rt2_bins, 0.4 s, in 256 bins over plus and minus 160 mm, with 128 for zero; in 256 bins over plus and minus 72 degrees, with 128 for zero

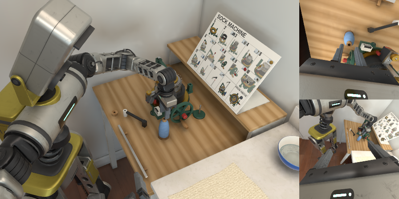R 356 -239 469, -34 81 -48, 66 57 49, 110. L 355 320 160, 0 0 -100, -64 77 0, 34. Base. Camera 503 -518 1061, -18 70 -69, 97 25 0

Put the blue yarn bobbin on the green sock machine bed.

0 128 128 128 128 128 128 0 127 127 125 128 128 128 177 128 128 128
